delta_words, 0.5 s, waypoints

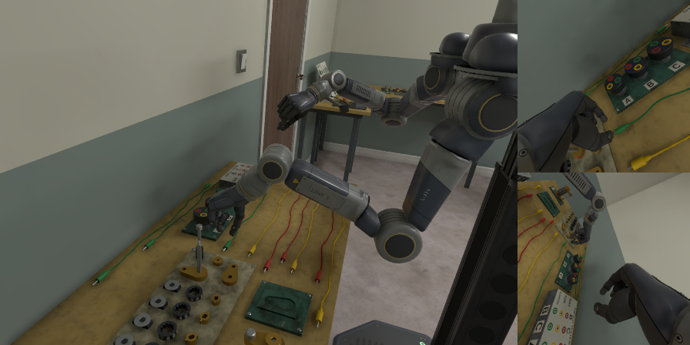R 95 302 1062, -60 80 1, -45 -32 -84, 8, tips 15 30 125, 15 62 125, 6 44 75, -10 40 66, -21 39 60. L -54 473 715, -1 100 0, 94 1 -34, 9, tips 15 -30 125, 15 -63 125, 6 -44 75, -10 -40 66, -21 -39 60. Base. Camera 1333, 2 40 91, 100 -6 0

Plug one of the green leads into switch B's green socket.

R right 0 tipaway 0 close 1t500500500i500501500m500499499r500500500l500500500 L right 1 down 46 away 3 tipaway 0 close 1t500500499i500499501m500501499r500500500l500500500 B499500500
